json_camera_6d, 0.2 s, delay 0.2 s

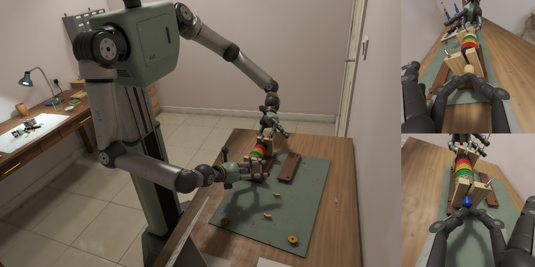R 176 148 1053, 71 3 70, 69 -20 -69, 0, tips 0 -8 145, 23 103 129, 0 8 147, -23 103 129. L 301 22 1231, -28 77 -57, -72 22 66, 0, tips 0 10 144, 23 -91 138, 0 -4 146, -23 -91 138. Base. Camera 762, -15 -85 -51
{"right": {"position": [0.176, 0.148, 1.053], "rotation": [-0.115, -0.979, 0.165, 0.693, -0.199, -0.693], "gripper": 0.000, "thumb": [0.000, -0.008, 0.145], "index": [0.023, 0.103, 0.129], "middle": [0.000, 0.008, 0.147], "ring": [-0.023, 0.103, 0.129]}, "left": {"position": [0.301, 0.022, 1.231], "rotation": [-0.635, -0.594, -0.495, -0.721, 0.224, 0.656], "gripper": 0.000, "thumb": [0.000, 0.010, 0.144], "index": [0.023, -0.091, 0.138], "middle": [0.000, -0.004, 0.146], "ring": [-0.023, -0.091, 0.138]}, "base": [0.000, 0.000, 0.000]}

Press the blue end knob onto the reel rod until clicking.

{"right": {"position": [0.183, 0.144, 1.060], "rotation": [-0.116, -0.979, 0.165, 0.693, -0.199, -0.693], "gripper": 0.001, "thumb": [0.000, -0.001, 0.142], "index": [0.023, 0.098, 0.134], "middle": [0.000, -0.002, 0.143], "ring": [-0.023, 0.097, 0.133]}, "left": {"position": [0.297, 0.028, 1.225], "rotation": [-0.634, -0.596, -0.493, -0.721, 0.223, 0.656], "gripper": 0.000, "thumb": [0.000, 0.008, 0.143], "index": [0.023, -0.091, 0.138], "middle": [0.000, -0.001, 0.145], "ring": [-0.023, -0.090, 0.138]}, "base": [0.000, 0.000, 0.000]}
